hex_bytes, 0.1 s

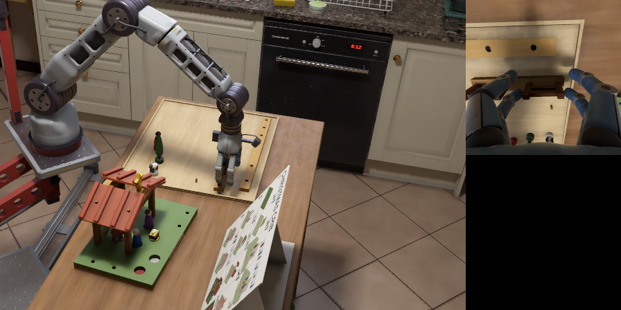R 50 1197 1593, 0 100 0, -21 0 -98, 83, tips 18 -49 147, 18 49 147, -18 44 147, -18 -45 147. Base. Camera 1253, 3 58 81, 100 -5 0

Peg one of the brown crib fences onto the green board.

8008008008008008005768008008008008008008007947F480086C7F4800800800
